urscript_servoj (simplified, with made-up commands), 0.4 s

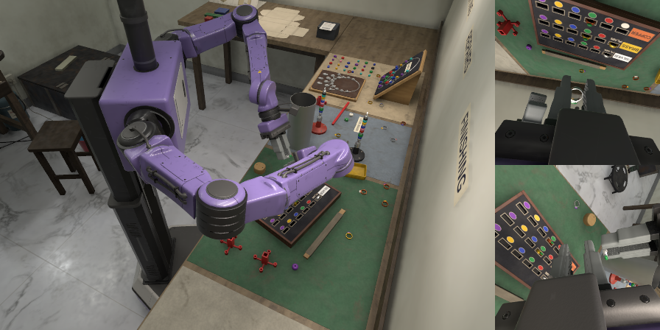R joints 103 54 68 97 -13 -93 -146, 449 -163 223, -38 55 -74, -27 70 66, 20. L joints 104 26 72 117 -94 -55 -107, 441 -72 207, 32 -46 -83, 70 70 -12, 20. Torso joints 799. Base. Camera 294 -843 930, 3 71 -70, 100 -5 -1
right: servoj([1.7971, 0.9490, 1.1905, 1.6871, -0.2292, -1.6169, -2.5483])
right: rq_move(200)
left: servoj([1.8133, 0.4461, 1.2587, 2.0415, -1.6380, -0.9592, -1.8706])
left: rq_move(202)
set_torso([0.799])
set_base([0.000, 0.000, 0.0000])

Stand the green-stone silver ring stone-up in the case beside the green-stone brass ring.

right: servoj([1.7359, 0.9579, 1.2328, 1.7037, -0.2198, -1.6054, -2.7353])
left: servoj([1.7735, 0.2879, 1.2619, 2.0096, -1.8526, -0.9489, -1.8411])
left: rq_move(255)
set_base([0.000, 0.000, -0.0002])
